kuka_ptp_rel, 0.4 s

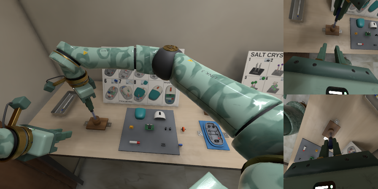R joints 98 8 -88 70 -128 111 104, 561 -20 937, 0 0 -100, 98 20 0, 13. L joints 101 47 -98 132 76 -68 -109, 464 80 954, 44 -42 -79, -68 -73 0, 27. Torso joints 273. Base. Head -30 43. Camera 165 -41 1313, 63 -36 -69, -50 -87 0

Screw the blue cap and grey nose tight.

R: PTP_REL {A1 -2.21, A2 -0.11, A3 3.65, A4 0.05, A5 -4.87, A6 3.21, A7 30.78}
R: GRIP(7.6)
